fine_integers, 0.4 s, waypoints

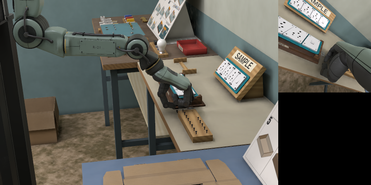R 495 38 10, 0 0 -100, 100 5 0, 0, tips 22 44 128, 24 69 130, 8 52 89, -14 48 80. Base. Camera 528 -1388 619, -10 93 -36, 99 9 -4
49456,3848,993,21624,22779,-42,0,2208,4366,12807,2435,6904,13043,816,5206,8941,-1364,4829,8001,0,0,0

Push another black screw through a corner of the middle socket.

49557,3901,-164,21622,22782,8,0,2212,4358,12810,2400,6902,13032,836,5160,8965,-1365,4797,8013,8,-1,2
